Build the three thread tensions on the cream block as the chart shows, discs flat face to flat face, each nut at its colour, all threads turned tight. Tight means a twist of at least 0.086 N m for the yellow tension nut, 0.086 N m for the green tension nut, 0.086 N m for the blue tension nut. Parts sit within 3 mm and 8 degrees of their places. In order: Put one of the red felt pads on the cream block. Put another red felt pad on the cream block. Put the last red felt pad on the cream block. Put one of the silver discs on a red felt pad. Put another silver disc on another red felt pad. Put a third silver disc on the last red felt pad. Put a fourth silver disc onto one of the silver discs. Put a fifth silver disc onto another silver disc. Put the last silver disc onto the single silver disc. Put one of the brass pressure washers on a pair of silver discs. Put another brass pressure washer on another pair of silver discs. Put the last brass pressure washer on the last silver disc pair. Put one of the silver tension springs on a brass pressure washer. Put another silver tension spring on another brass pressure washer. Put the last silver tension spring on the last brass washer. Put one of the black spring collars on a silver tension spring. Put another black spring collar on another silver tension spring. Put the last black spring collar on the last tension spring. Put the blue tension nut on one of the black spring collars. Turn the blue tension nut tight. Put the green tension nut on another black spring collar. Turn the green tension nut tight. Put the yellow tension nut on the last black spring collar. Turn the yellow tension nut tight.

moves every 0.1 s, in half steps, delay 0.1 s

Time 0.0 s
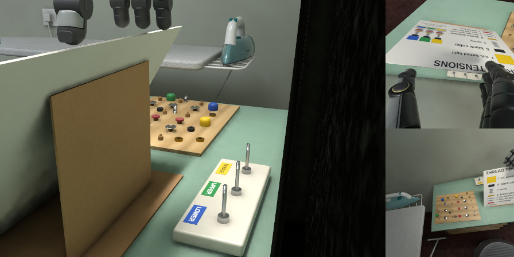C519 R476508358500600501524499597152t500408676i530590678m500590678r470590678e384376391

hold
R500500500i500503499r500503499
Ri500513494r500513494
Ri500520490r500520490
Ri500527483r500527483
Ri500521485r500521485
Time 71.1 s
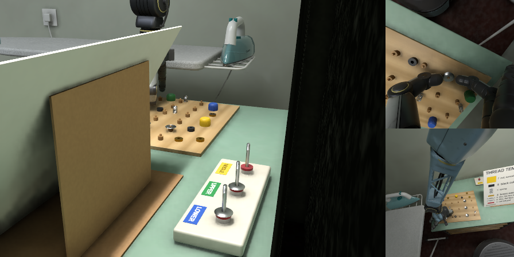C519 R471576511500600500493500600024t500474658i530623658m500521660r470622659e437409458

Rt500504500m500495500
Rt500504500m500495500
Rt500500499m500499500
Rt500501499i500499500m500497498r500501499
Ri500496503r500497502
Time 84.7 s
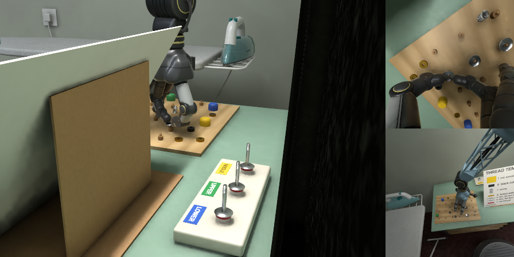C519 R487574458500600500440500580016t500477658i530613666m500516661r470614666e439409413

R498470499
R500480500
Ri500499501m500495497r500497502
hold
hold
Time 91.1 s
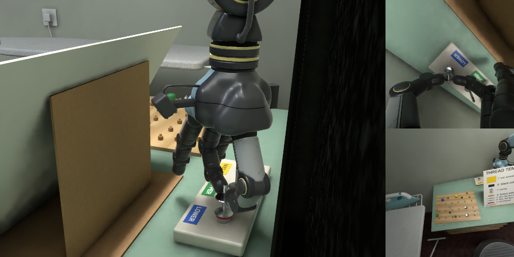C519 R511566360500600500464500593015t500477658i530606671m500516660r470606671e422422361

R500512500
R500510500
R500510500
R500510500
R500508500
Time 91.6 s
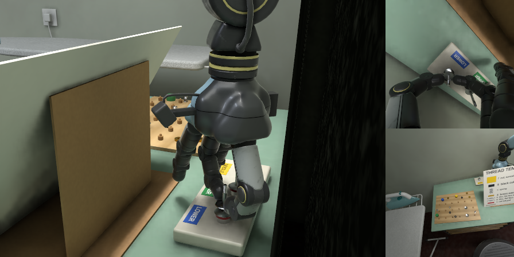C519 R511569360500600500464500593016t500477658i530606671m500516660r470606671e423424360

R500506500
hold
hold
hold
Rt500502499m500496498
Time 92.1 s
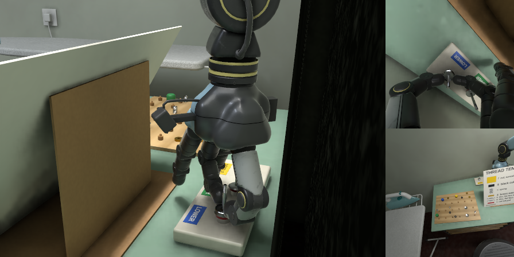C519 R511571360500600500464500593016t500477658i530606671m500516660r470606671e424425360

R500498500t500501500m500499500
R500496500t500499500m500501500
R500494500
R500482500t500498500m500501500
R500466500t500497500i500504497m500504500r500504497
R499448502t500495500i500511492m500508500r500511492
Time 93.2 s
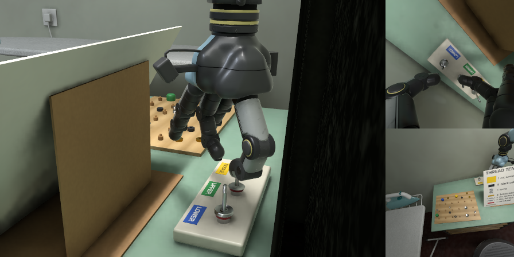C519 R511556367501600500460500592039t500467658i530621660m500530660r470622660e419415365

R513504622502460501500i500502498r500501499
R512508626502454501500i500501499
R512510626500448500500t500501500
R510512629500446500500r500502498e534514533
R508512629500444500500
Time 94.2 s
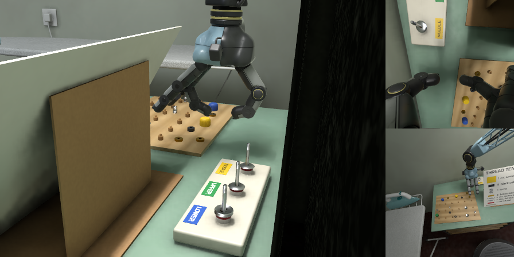C519 R514559431500600500404500526040t500467658i530625657m500531660r470623659e435418385

R434508580500458500500
R411508572502456501500
R395508567502458501500e484472511
R392508559500464500500e484472512
R397512548500474500500e487472518
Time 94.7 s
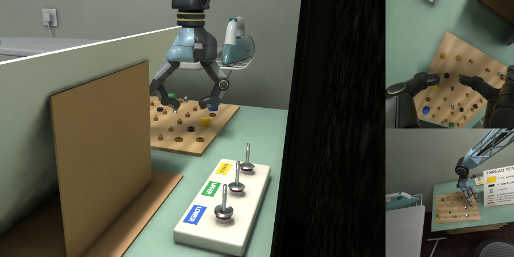C519 R495561452500600500401500486040t500467658i530625657m500531660r470623659e435413391

R411512543502484501500e491476525
R428520534
R447526525501498503500
R467528514
R484524506
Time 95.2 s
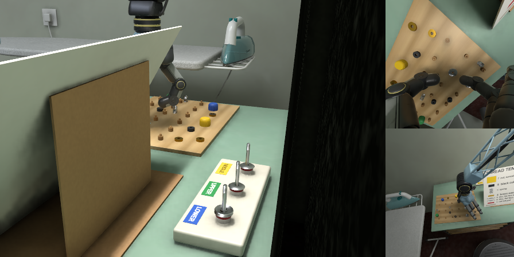C519 R473566462500600500404500473040t500467658i530625657m500531660r470623659e433408398

R495514502
hold
hold
hold
R497510501t500504500m500496500r500502498
R497522503t500505500m500495500
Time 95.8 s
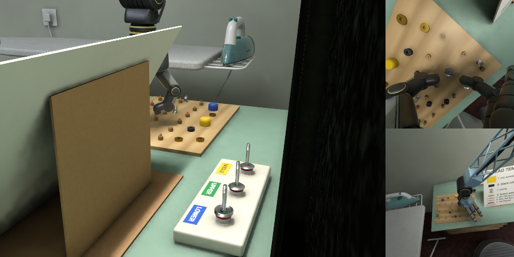C519 R471569463500600500404500473040t500467658i530625657m500531660r470623659e435410399

R497526503t500505500m500495500
R497524501t500504500m500495500
R498516499m500495500
R500510500t500503500m500495500
Rt500503500m500495500
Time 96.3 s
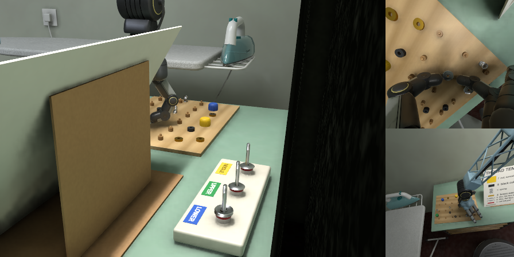C519 R470575463499600500404499473027t500473658i530625657m500524660r470622659e438413401

Rt500504500m500495500
Rt500504500m500495500
R500500500t500504500m500495500
Rt500499500m500495500
Rt500501498i500499501m500497498r500502498
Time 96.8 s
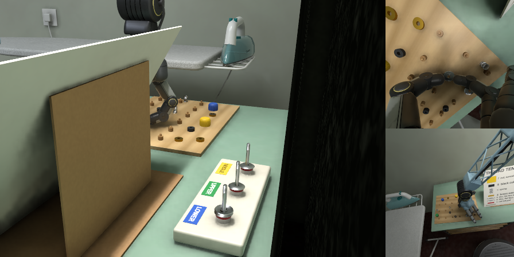C519 R471575463500600500404500473017t500477659i530625657m500517661r470622659e439413402

Rt500502498i500493505m500496497r500498502
R500500500i500493506r500496504
R500496500t500504499i500492506m500496498r500495504
R500490500i500492506m500496499r500495503
R500482500i500492506r500495503
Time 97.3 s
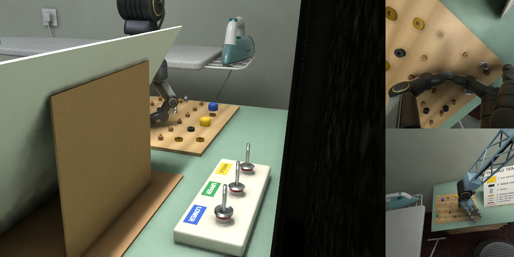C519 R471575463500600500404500473016t500476658i530618663m500516660r470618663e439413401

R500474500i500492505r500494504
R498470499i500493504m500495498r500492505
R498472499
R501482498
hold
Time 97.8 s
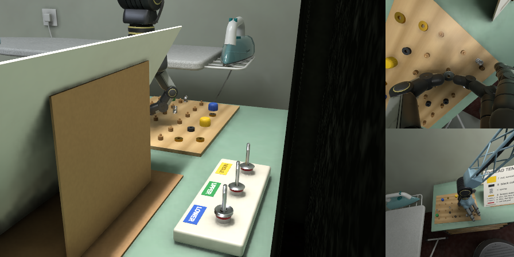C519 R470569463500600500404500473016t500477658i530606670m500516660r470608669e435409400

R500500500
hold
R500496500
R506486496500502500500
R517474490500504500500
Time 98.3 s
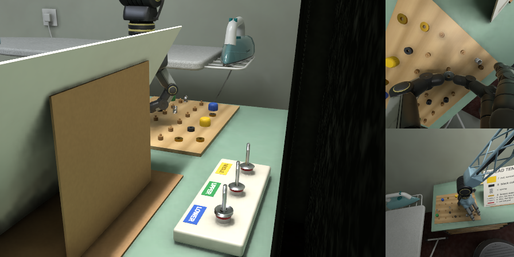C519 R471568463500600500404500473016t500477658i530606670m500516660r470606670e434408400

R539468476500512500500
R564472461500520500500
R589480448500532500500
R602488438500542500500e509528469
R604492435500548500500e512530473
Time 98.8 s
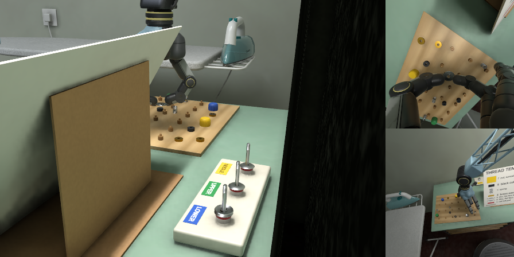C519 R484561455500600500401500488016t500477658i530606670m500516660r470606670e432408394

R600492433501552498500e513526482
R589492428499554497500e509520484
R577492421498554499500e507516485
R564494410498552499500e499512482
R551492405499552497500
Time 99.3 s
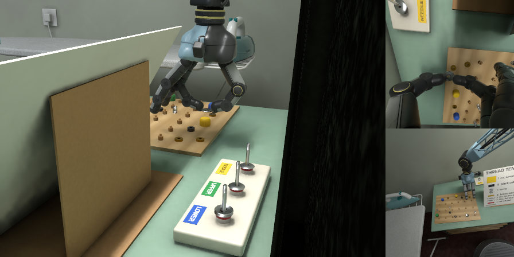C519 R509559437499600500406499535016t500477658i530606670m500516660r470606670e435415388

R535492393499556497500
R524490382499558497500
R512492376500556500500
R500492373500552500500
R496494382498544499500
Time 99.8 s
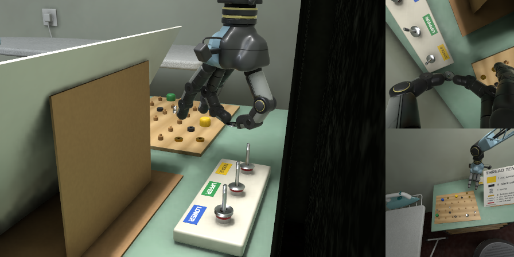C519 R518557408499600500435499576016t500477658i530606670m500516660r470606670e432416380

R495496395498536499500
R497502413498526499500
R496506430498518499500
R498512455498512499500
R500514476
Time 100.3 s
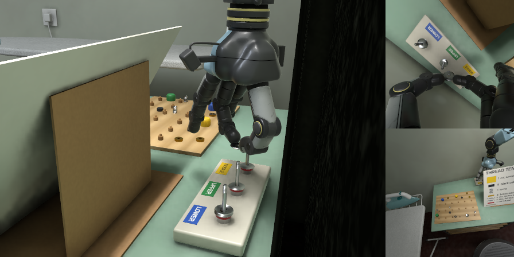C519 R518557382500600500461500592016t500477658i530606670m500516660r470606670e427416372

R500510491500502500500
hold
hold
R500500500
hold
R500504500
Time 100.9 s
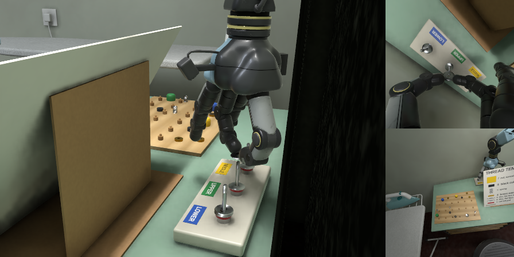C519 R518559379500600500464500593016t500477658i530606670m500516660r470606670e427418371

R499506502
R502506501
R500506500
hold
R500504500
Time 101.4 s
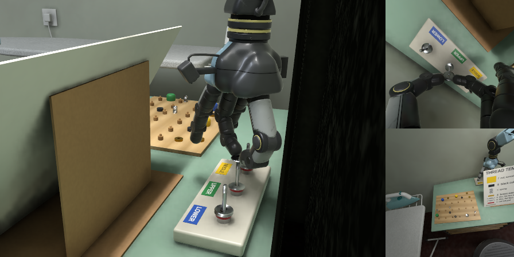C519 R518560379500600500464500593016t500477658i530606670m500516660r470606670e427418371

R500504500
hold
R500504500
R500506500
R500510500
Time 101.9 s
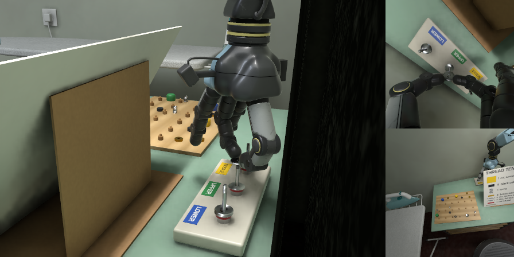C519 R518561379500600500464500593016t500477658i530606670m500516660r470606670e428419371

R500510500
R500510500
R500510500
R500510500
R500510500
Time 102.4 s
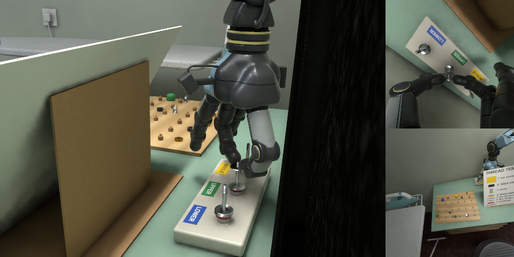C519 R518564379500600500464500593016t500477658i530606670m500516660r470606670e429421371

R500510500
R500510500
R500512500
R500512500
R500510500
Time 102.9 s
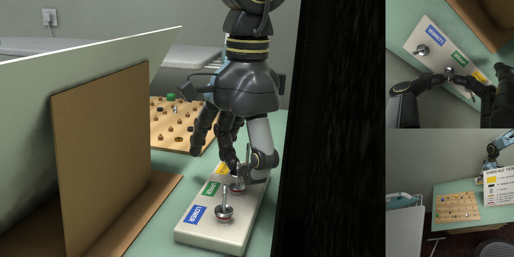C519 R518567379500600500464500593016t500477658i530606670m500516660r470606670e430422371

R500510500
R500510500
R500510500
R500508500
R500506500
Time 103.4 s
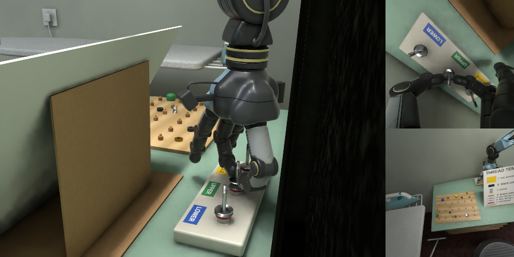C519 R518570379500600500464500593016t500477658i530606670m500516660r470606670e431424371

R500504500
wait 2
R500498500t500502499m500496498r500499501
Rt500501500m500499500r500499500
R500496500t500499500m500501500r500500499
R500494500r500501499
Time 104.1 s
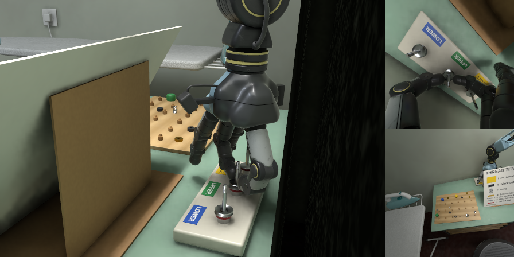C519 R518570379500600500464500593016t500477658i530606670m500516661r470606671e431424371

R500480500t500498500m500501500
R500464500t500498500i500502499m500503500r500503499e485482495
R500446504t500495500i500509494m500507500r500508495
R501440512t500493500i500512492m500510500r500511493
R504446535t500490501i500512492m500511499r500512492
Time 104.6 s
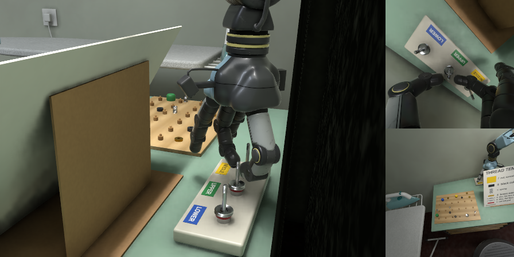C519 R518563379500600500464500593022t500474658i530608669m500520661r470610668e428420370

R510460561t500493501i500509493r500510493
R516478591t500497500i500507495r500506495
R519494614t500500499m500502500
R519504625r500503498
R518508626i500501499
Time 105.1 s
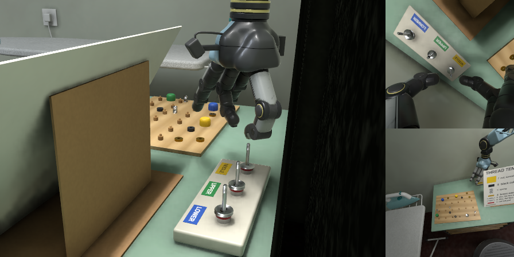C519 R521554398500600500464500593041t500466658i530624658m500531660r470622659e430414380

R513508622
R507508613r500501499
R494508602
R483508596
R469508589
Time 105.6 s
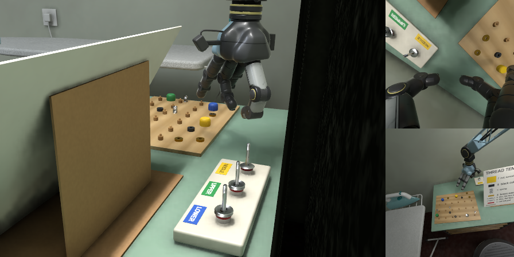C519 R522557428500600499464500593041t500467658i530624657m500531660r470625657e438415397

R456506583
R442506575500498500500
R433508566e488474527
R422508557502498501500e481470522
R412508550e477466527
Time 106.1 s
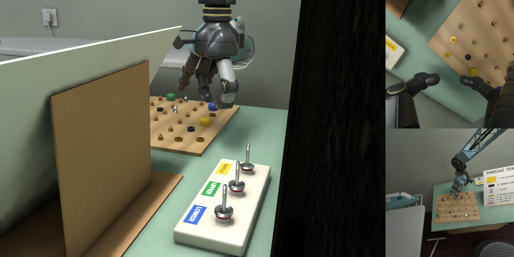C519 R510559450500600499464501593041t500467658i530624657m500531660r470625657e437409408

R401508545e471460531
R392508541e468458532
R383508535
R379508536
R386512534500498500500
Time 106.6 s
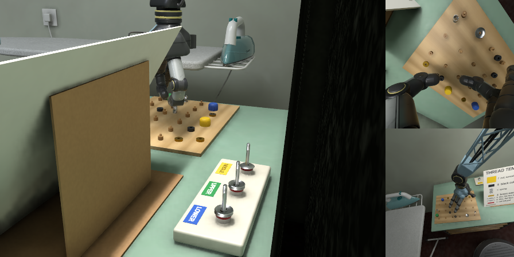C519 R483561461500600500463500593041t500467658i530624657m500531660r470625657e430398417

R398514531
R419520525
R439526519
R463528510
R482526505
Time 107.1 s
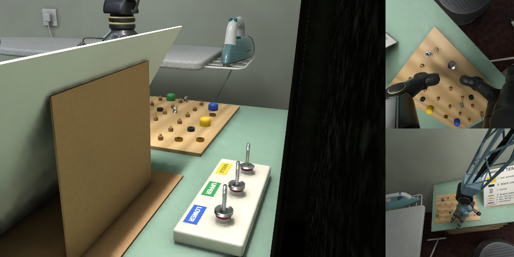C519 R458566468501600500463500593041t500467658i530624657m500531660r470625657e424392430

hold
hold
hold
R501500498
hold
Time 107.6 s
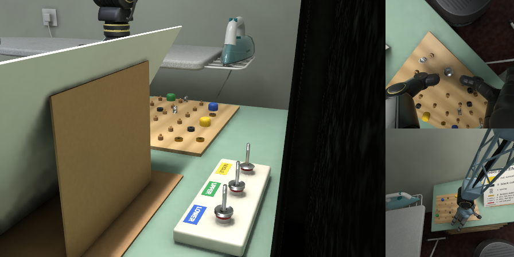C519 R456569469500600500463500593041t500467658i530624657m500531660r470625657e426394433

R500500500
R500506500t500504500m500497500
R501516498t500506500m500495500
R501524498
R500526500t500504500m500495500
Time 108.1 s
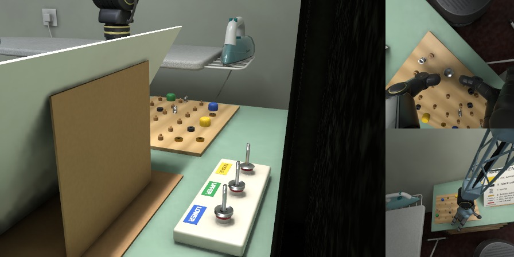C519 R456571468500600500463500593035t500470658i530624657m500529660r470625657e427395434

R500522500m500495500
R500514500t500502500m500495500
Rt500503500m500495500
R498502499t500504500m500495500
Rt500504500m500495501
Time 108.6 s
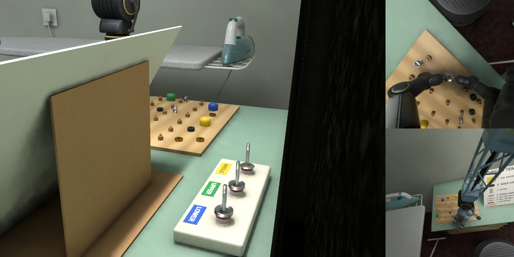C519 R456575469500600500463500593024t500474658i530624657m500521660r470625657e430398436

Rt500504499m500495500
Rt500499500m500499500
Rt500501499i500497502m500497498r500497503
Ri500493506r500493506
Rt500503498i500492506m500496498r500493506
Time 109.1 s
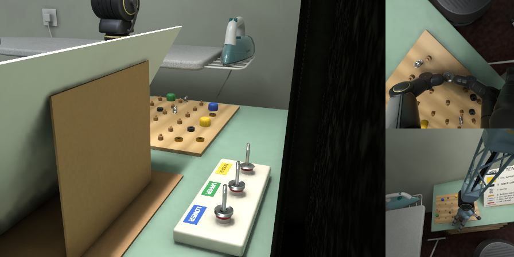C519 R456575468500600500463500593018t500476658i530624658m500517660r470624657e430398437

R500498500t500503499i500492506r500492506
R500494500i500492506r500492506
R500486500i500494505r500492505
R501478498i500493504r500493505
R500470500i500494504r500494503
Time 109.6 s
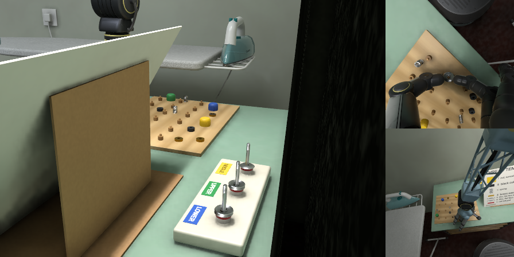C519 R456574468500600500463500593017t500476658i530612667m500517660r470612667e429397436

R500468500
R500476500
hold
R500498500i500499500r500499501
hold
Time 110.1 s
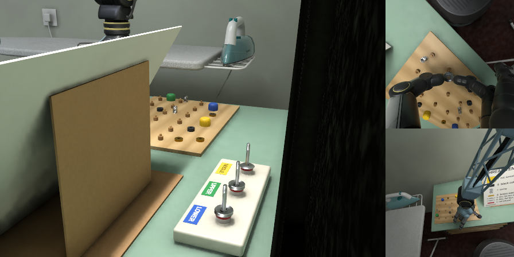C519 R456568468500600500463500593017t500476658i530606671m500517660r470606670e425393432

hold
R506486496
R518472493
R540468485
R565472477
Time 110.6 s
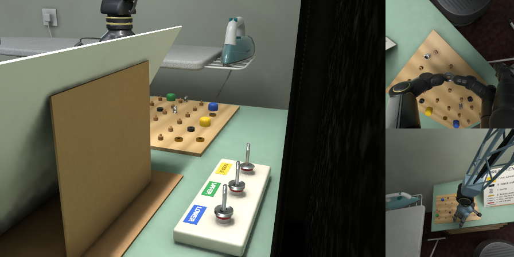C519 R459564467500600500463500593017t500477658i530605671m500517660r470605671e424392430

R593480469
R609486461
R615492457500502500500
R618494456
R618492452
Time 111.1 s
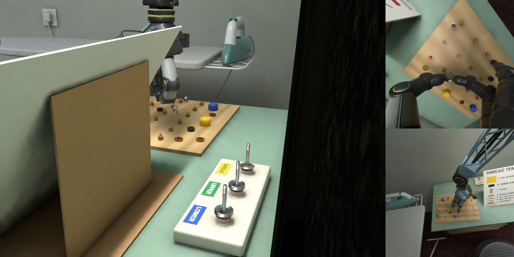C519 R485560459499600500463500593017t500477658i530605671m500517660r470605671e429398416

R613492448
R600492442
R587494438
R574494432
R564494426501502498500
